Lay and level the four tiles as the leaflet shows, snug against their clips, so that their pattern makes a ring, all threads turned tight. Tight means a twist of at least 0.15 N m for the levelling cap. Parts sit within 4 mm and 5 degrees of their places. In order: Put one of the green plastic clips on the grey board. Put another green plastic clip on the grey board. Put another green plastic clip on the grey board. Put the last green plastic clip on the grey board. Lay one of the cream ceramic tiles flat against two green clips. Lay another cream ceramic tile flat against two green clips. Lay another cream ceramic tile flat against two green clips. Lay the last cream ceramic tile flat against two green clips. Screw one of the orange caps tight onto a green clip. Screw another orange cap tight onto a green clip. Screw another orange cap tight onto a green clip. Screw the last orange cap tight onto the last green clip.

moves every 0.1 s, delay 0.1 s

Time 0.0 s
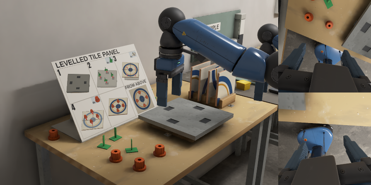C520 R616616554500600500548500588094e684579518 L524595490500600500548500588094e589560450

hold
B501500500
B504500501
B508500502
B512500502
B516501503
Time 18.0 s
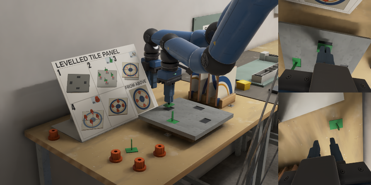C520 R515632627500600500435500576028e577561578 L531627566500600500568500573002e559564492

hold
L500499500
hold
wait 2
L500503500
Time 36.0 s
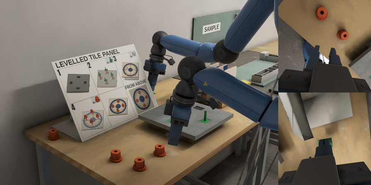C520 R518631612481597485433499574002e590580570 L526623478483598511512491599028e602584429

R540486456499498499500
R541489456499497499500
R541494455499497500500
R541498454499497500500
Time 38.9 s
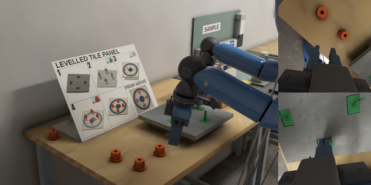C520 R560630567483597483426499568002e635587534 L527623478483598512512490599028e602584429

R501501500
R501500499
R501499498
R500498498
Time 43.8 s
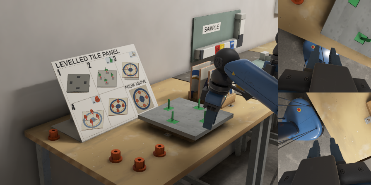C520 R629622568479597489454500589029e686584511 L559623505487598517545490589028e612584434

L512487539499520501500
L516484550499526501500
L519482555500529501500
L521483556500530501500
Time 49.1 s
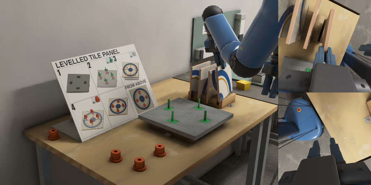C520 R629622569479597489454500589029e686584511 L584600591534592520586479453009e581575504

L467503454497474477500
L467503455498473476500
L467502456499473476500
L466502457500474476500
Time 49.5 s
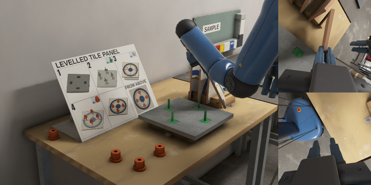C520 R629622568479597489454500589029e686584511 L569602570554577535583446491009e577583483

L465502458502474476500
L464502458504473476500
L463502460506473476500
L462502465507474477500
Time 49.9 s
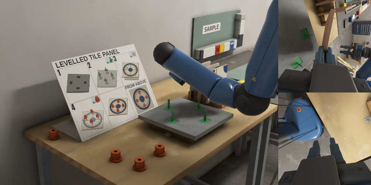C520 R629622568479597489454500589029e686584511 L553603551558553562556419517009e582588466

L457505474507477479500
L451508485507481483500
L446511490506486488500
L444514491503493494500
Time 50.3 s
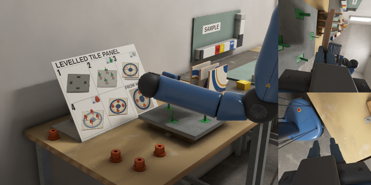C520 R629622568479597489454500589029e686584511 L533606541546529584523405521009e578587463

L450513492
L462509494
L478505496501500500500
L492500498
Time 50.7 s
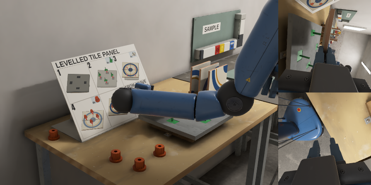C520 R628622568479597489454500589029e686584511 L513611538544527586519404521009e563583466

hold
hold
hold
hold
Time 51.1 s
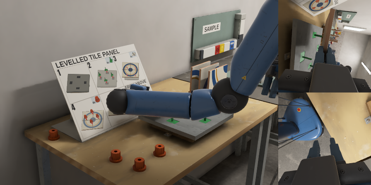C520 R629622568479597489454500589029e686584511 L512611537544527586519404521009e562582466

L500506500502500499500
L501513500
L501520499
L501524499502501499500
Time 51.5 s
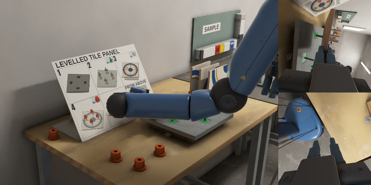C520 R629622568479597489454500589029e686584511 L512616537544526586519404520009e561582466

L502519499
L503511500
L503505500
L503501500500500500540
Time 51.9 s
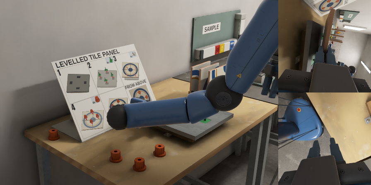C520 R629622568479597489454500589029e686584511 L513624537545525586518404519009e559581467

L502499500500500500540
L502500500500500500540
L501500500500500500540
L501499500500500500540
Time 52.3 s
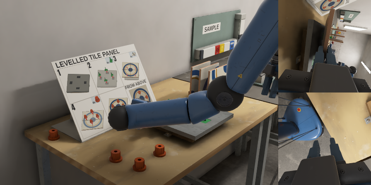C520 R629622568479597489454500589029e686584511 L513624537544526586518404520024e560581467

L500499500500500500540
L500499499501500500532
hold
L500499499500500500500
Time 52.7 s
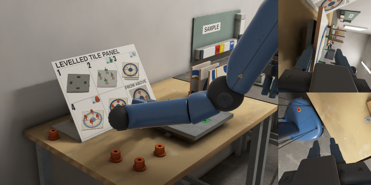C520 R629622568479597489454500589029e686584511 L513624537544525586518404519072e560581467

hold
hold
L501500501
L501501501
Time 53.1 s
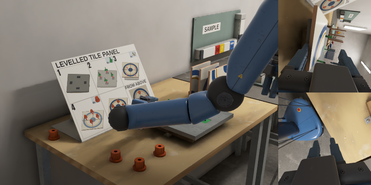C520 R629622568479597489454500589029e686584511 L513624537544526586518404519078e560581467

L502503502
L503504503
L503504503
L502504502
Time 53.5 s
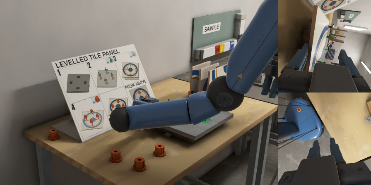C520 R629622568479597489454500589029e686584511 L514626538544526586518404519078e560581467

L501504500
L500504500
L500502500
hold
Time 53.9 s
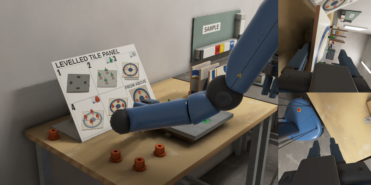C520 R629622568479597489454500589029e686584511 L514627539544526586518404519078e559581468

hold
L498499497
L495498493
L491497489
L488496487
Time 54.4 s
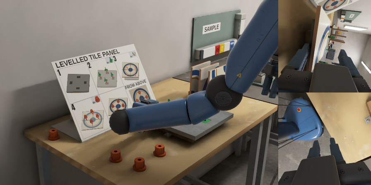C520 R629622568479597489454500589029e686584511 L513627536544526586518404519078e558580467

L489496489
L494498492
L497499497
hold
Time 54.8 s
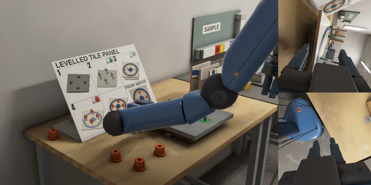C520 R629622568479597489454500589029e686584511 L509626532544525586518404519078e555579466

hold
hold
R500499500
R500495500e500495500 L500495499e501495500
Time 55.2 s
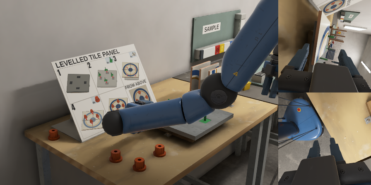C520 R629622568479597489454500589029e686584511 L509625532544526586518404519078e555579466

R500487500e500487500 L500486499e501487500
R500479500e500481500 L501479500e501481500
R500476500e500479501 L501476500e502480500
R500476500e500479501 L501476500e502480500
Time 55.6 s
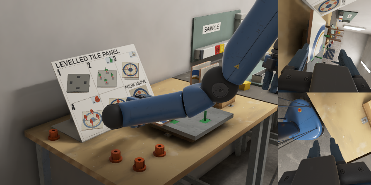C520 R629613568479597489454500589029e686576512 L509617532544526586518404519078e555572466

R500480500e500479500 L500480500e500479500
R500487500e501481498 L500487500e497480501
hold
hold
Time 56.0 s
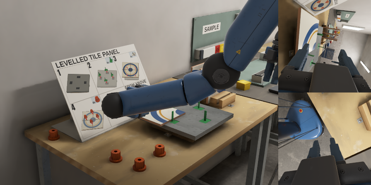C520 R629607568479597489454500589029e686569511 L509611532544526586518404519078e555564466

hold
hold
L500499500
R498498501501500500500
R490495505504500498500
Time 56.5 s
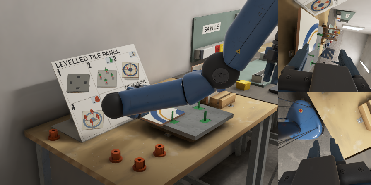C520 R629607568479597489454500589029e686569512 L509611532544526586518404519078e555565466

R480492510508500495500
R467489517512499493500
R457492522515497490500
R454503523515495488500
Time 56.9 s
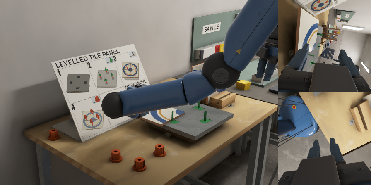C520 R618604574488599504452491587029e681573527 L509611532544526586519404519078e555565466

R454514522514493487500
R455520521513492484500
R457522520513492482500
R459522520512492481500
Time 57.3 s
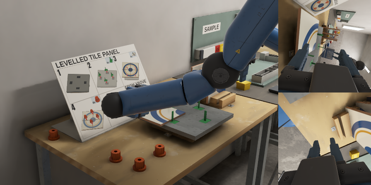C520 R597611584510596525440486579029e659574540 L509611532544526586518404519078e555565466

R462521519511493481500
R468518517509494482500
R473515515508496483500
R475513514508497484500
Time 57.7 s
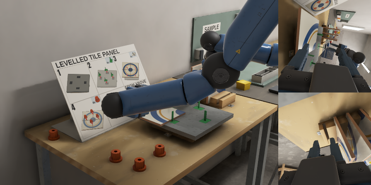C520 R581619592533585541430493571029e635568546 L509611532544526586518404519078e555565466

R478511512508497486500
R482509509507497489500
R490505505504498493500
hold
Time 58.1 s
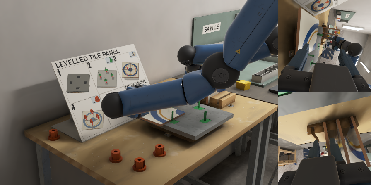C520 R572624597547571552426500568029e618559549 L509611532544526586518404519078e555565466

hold
hold
hold
hold
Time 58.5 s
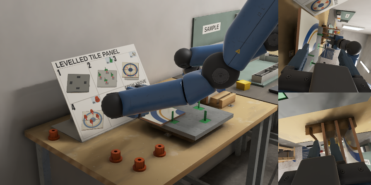C520 R572624597548571552426500567029e618559549 L509611532544526586518404519078e555565466

R499501500
R499501501
hold
hold
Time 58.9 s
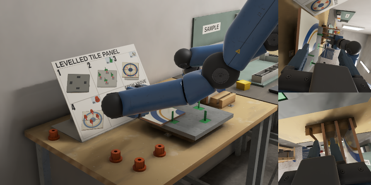C520 R571624597548571552426500567029e618559549 L509611532544526586518404519078e555565466

hold
R504499503500500500497
R508500507501500500492
R512500511501501500500
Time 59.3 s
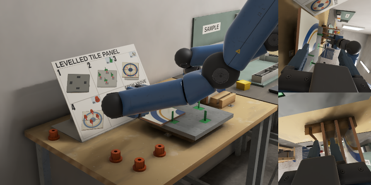C520 R573624599548571552426500567022e619560549 L509611532544526586518404519078e555565466

R513500513
R511500510
R506500505
hold
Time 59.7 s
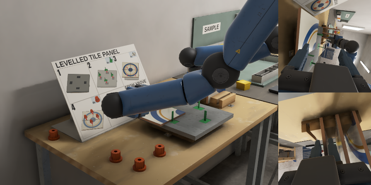C520 R578624603548571552427500568021e623562550 L509611532544526586518404519078e555565466

hold
hold
R500499500
R500499500500500500480
